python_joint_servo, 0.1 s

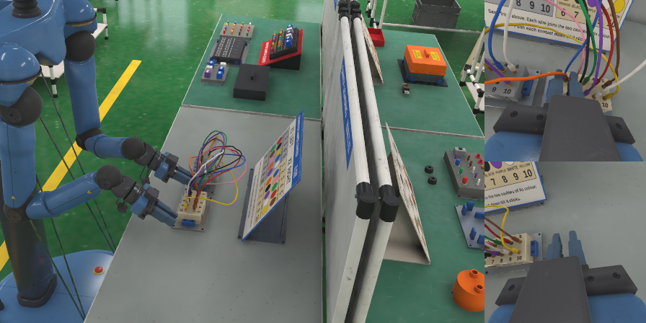R joints -2 -15 139 -2 -69 2, 486 -208 117, 82 0 -58, 0 -100 -1, 15. L joints -41 -5 122 -39 -68 39, 507 15 100, 88 0 -47, 0 -100 -1, 13. Torso joints 597. Base. Camera 775 -1437 1189, -6 83 -56, 99 11 6
right.servo_j([-0.034, -0.269, 2.427, -0.028, -1.203, 0.036])
right.gripper.move(0.015)
left.servo_j([-0.719, -0.088, 2.124, -0.681, -1.180, 0.686])
left.gripper.move(0.013)
torso.move(0.597)
base.move(0.000, 0.000, 0.000)

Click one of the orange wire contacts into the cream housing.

left.servo_j([-0.716, -0.086, 2.122, -0.679, -1.178, 0.684])
left.gripper.move(0.016)
